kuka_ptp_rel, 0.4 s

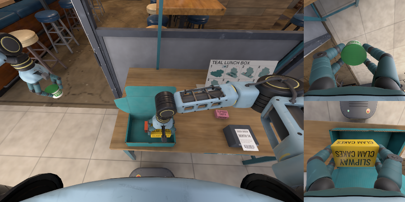R joints 82 29 -102 121 75 -81 4, 328 -43 935, 0 0 -100, -2 100 0, 93, tips 19 -53 131, 19 56 131, -19 56 131, -19 -53 132. L joints 80 74 -73 82 86 -96 -15, 479 482 1056, 0 0 -100, -93 38 0, 38, tips 18 25 131, 19 -28 131, -19 -28 131, -19 26 131. Torso joints 767. Base. Head 0 54. Camera 127 2 1457, 58 0 -81, 0 -100 0

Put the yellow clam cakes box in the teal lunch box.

R: PTP_REL {A1 1.39, A2 0.27, A3 0.94, A4 0.86, A5 1.79, A6 -0.83, A7 0.17}
R: GRIP(78.5)
L: PTP_REL {A1 3.10, A2 -0.06, A3 -1.86, A4 -0.23, A5 0.64, A6 -1.21, A7 -0.01}
L: GRIP(22.9)
SET_torso({t1 -22.0})
